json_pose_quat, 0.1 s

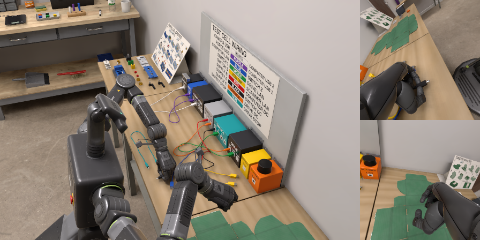R 419 -318 241, 13 22 -97, 87 -50 0, 8, tips 18 30 107, 18 64 108, 7 43 74, -10 41 66, -22 39 60. L 329 79 5, -9 -2 -100, -18 98 0, 0, tips 18 -37 105, 19 -57 107, 7 -44 67, -10 -40 59, -21 -40 54. Base. Camera 4 -1016 1183, 28 75 -59, 94 -35 0
{"right": {"position": [0.419, -0.318, 0.241], "rotation": [0.064, -0.859, -0.496, -0.113], "gripper": 0.008, "thumb": [0.018, 0.030, 0.107], "index": [0.018, 0.064, 0.108], "middle": [0.007, 0.043, 0.074], "ring": [-0.010, 0.041, 0.066], "little": [-0.022, 0.039, 0.060]}, "left": {"position": [0.329, 0.079, 0.005], "rotation": [0.048, 0.089, -0.995, 0.003], "gripper": 0.000, "thumb": [0.018, -0.037, 0.105], "index": [0.019, -0.057, 0.107], "middle": [0.007, -0.044, 0.067], "ring": [-0.010, -0.040, 0.059], "little": [-0.021, -0.040, 0.054]}, "base": [0.000, 0.000, 0.000]}

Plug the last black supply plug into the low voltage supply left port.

{"right": {"position": [0.418, -0.318, 0.241], "middle": [0.007, 0.043, 0.075], "ring": [-0.010, 0.040, 0.065], "little": [-0.021, 0.039, 0.059]}, "left": {"position": [0.329, 0.079, 0.031], "thumb": [0.021, -0.055, 0.094], "index": [0.023, -0.038, 0.095], "middle": [0.007, -0.044, 0.064], "ring": [-0.010, -0.041, 0.056], "little": [-0.021, -0.041, 0.052]}}
